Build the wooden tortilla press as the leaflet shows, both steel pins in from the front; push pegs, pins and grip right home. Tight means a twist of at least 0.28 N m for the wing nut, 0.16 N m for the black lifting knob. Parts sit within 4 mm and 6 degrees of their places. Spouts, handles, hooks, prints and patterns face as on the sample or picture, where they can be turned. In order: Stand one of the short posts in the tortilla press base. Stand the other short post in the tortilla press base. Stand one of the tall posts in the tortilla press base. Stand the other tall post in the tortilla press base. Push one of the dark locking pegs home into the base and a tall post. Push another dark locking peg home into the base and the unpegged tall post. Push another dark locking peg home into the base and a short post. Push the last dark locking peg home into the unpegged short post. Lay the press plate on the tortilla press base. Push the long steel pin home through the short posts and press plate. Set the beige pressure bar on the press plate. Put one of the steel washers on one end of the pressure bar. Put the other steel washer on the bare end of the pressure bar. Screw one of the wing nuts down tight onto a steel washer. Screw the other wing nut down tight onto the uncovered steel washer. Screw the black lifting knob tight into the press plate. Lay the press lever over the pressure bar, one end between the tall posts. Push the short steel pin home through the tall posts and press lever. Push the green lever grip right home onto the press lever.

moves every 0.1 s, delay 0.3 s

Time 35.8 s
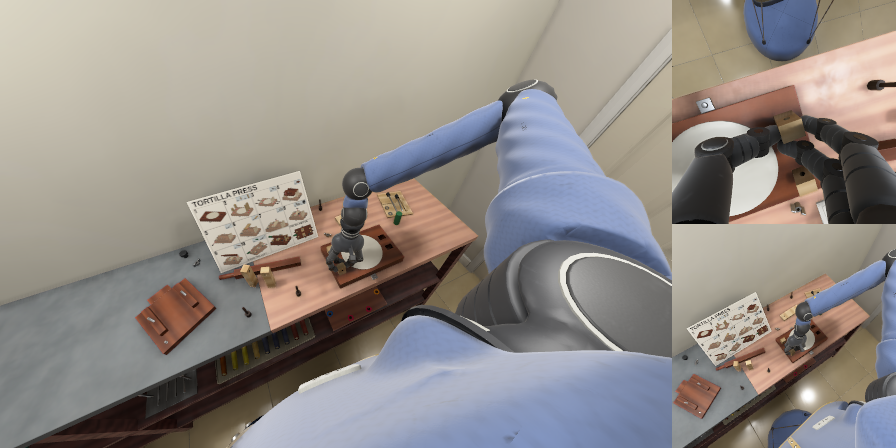C549 R502685361489599493401488494007t500486672i515528679m485502671e607553385 E470549

R499509497
R499507497
R499508497
hold
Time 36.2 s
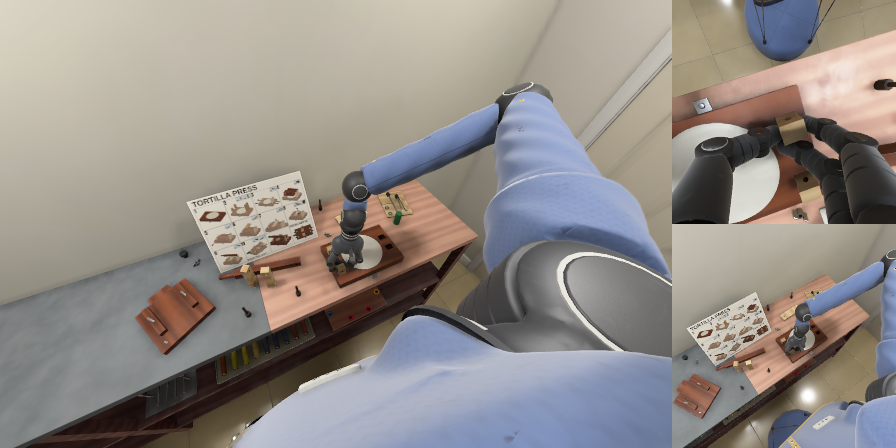C549 R503688361489599493401489494006t500487672i515529679m485501670e606555385 E470549

hold
hold
R499503498500500500500
R500499499t500514494i500475492
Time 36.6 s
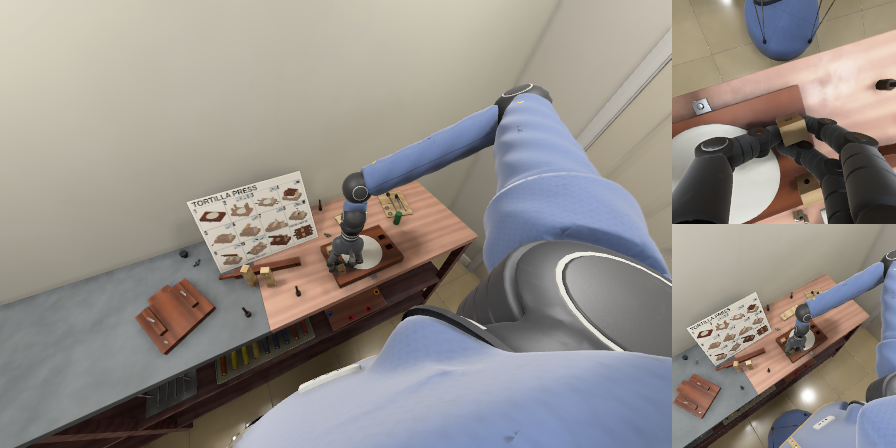C549 R503689361489599493401489494005t500487671i515529679m485501670e606555385 E470549

Rt500505498i500491498m500499500
Rt500499500i500500499m500501500
R499499498t500498500i500502500m500502500
Rt500497500i500502500m500504500
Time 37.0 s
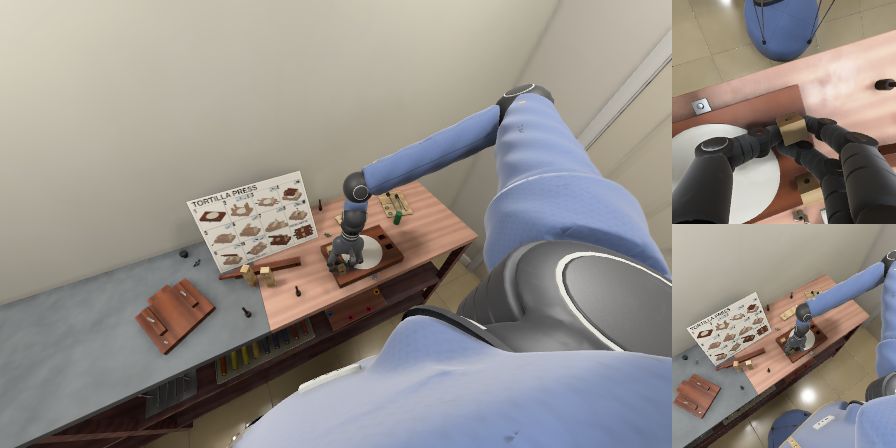C549 R503689361489599492401488494006t500487671i515529680m485501670e607555385 E470549

Rt500496500i500503500m500505501
Rt500484503i500509499m500524505
Rt500482504i500505499m500525506
R500499499t500487504i500500499m500521505
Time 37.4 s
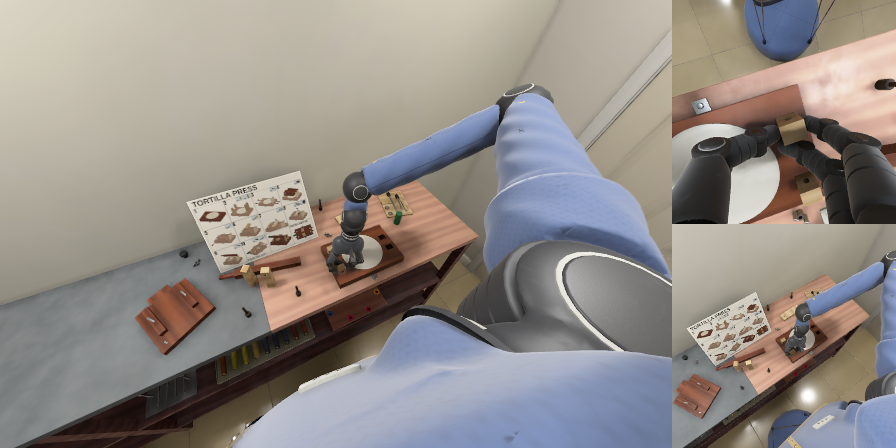C549 R503689361489599493401489494012t500483672i515532680m485504670e607555384 E470549

Rt500492503i500497499m500512503
R500499499t500492503
R500494499t500491503i500498500
R501489499t500492502m500502500
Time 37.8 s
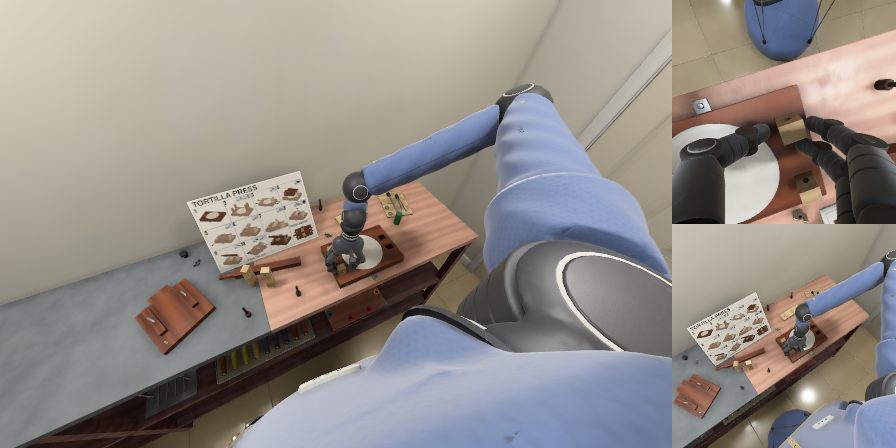C549 R503688361489599493401489494040t500470675i515536679m485529677e607555385 E470549

R500490498t500498500
Rt500502499
Rt500503499
R499499499t500505500i500495500m500497501
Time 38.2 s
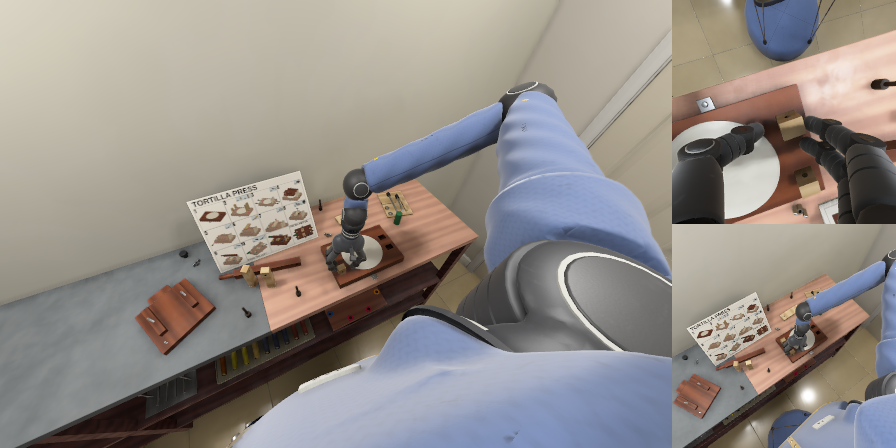C549 R503686361489599493401489494049t500462678i515534678m485533678e608554384 E470549

Rt500505500m500496501
Rt500505500i500494500m500495500
Rt500506500i500500499m500494500
Rt500506500m500494500
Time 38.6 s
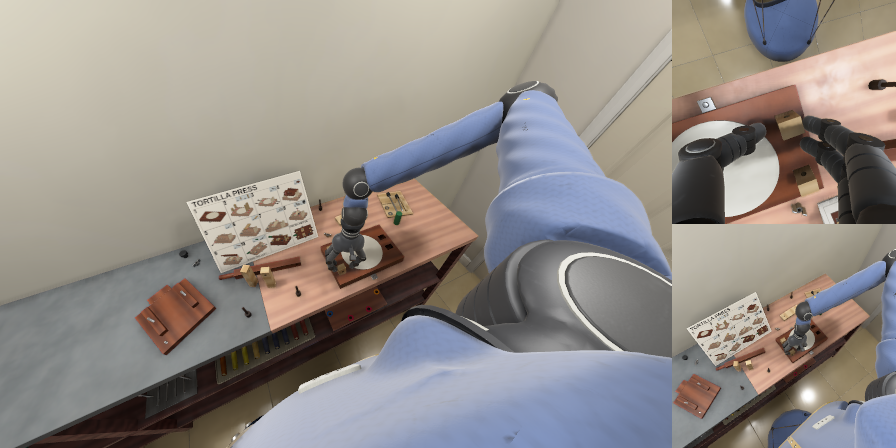C549 R503685361489599493401489494044t500466677i515532678m485532678e608553384 E470549

Rt500506500m500495500
Rt500506500m500494500
Rt500506500m500494500
Rt500506500i500500501m500494500
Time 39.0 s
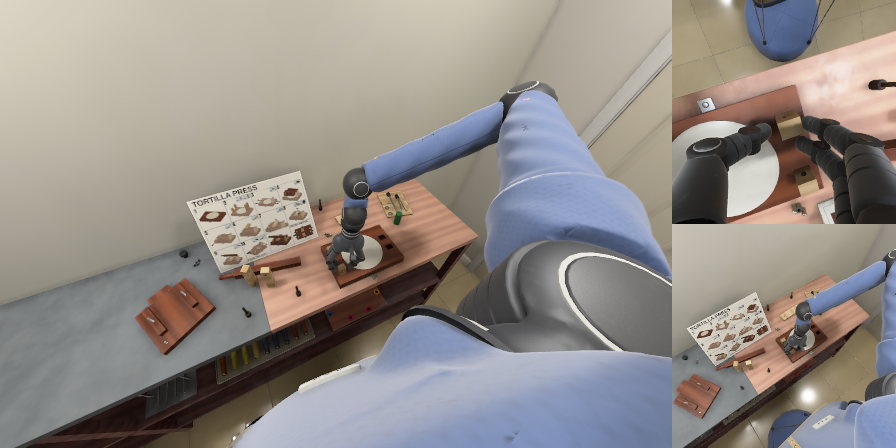C549 R503685361489599493401489494033t500473677i515532678m485526678e608553384 E470549

Rt500506500m500494500
Rt500505500m500494500
Rt500505500m500494500
Rt500503500m500494500
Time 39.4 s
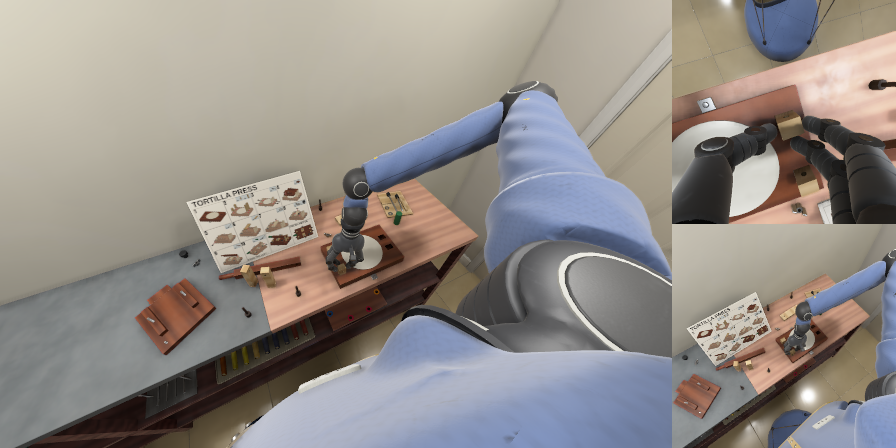C549 R503685361489599493401489494023t500480677i515532678m485519678e608554384 E470549

Rt500500499i500500499m500494499
Rm500494499
Rt500510496i500492498m500494497
Rt500516494i500487497m500492496
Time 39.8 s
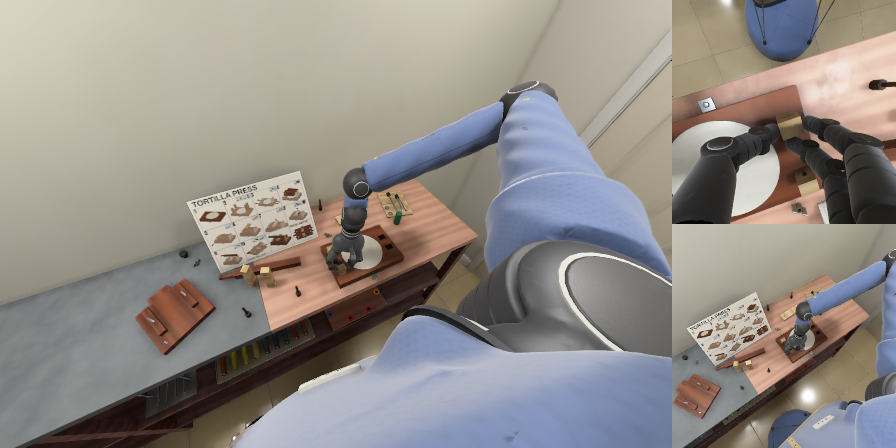C549 R503685361489599493401489494016t500484677i515532679m485513679e608553384 E470549

Rm500493496
Rt500515494i500486497
Rt500517493i500483496m500495498
Rt500520490i500480494m500493497
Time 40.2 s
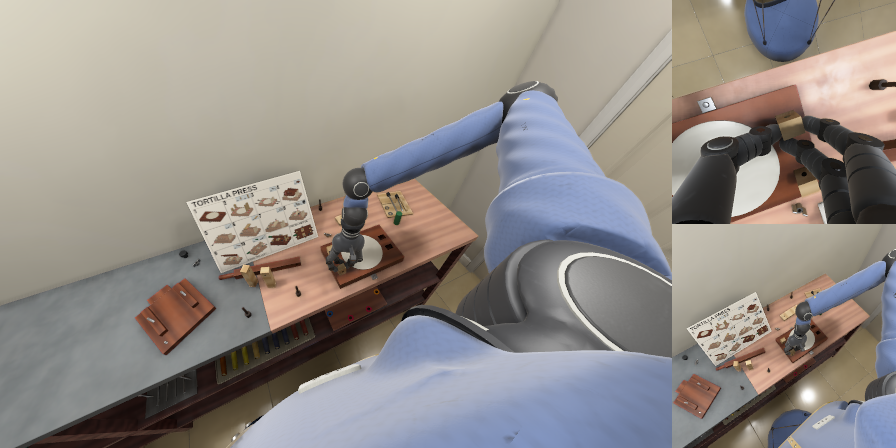C549 R503685361489599493401489494009t500487676i515531678m485504675e608554384 E470549

Rt500522488i500478493m500492496
Rt500525486i500475492m500491495
R500498499t500527485i500473491m500490495
hold
R499498498m500489494
hold
